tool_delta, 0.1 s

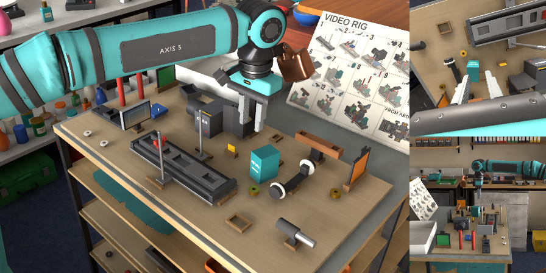R 98 490 768, -1 100 0, -70 -1 71, 33. Base. Camera 665, -1 57 82, 100 1 0

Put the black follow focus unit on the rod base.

R472432543501500500500 B500500500
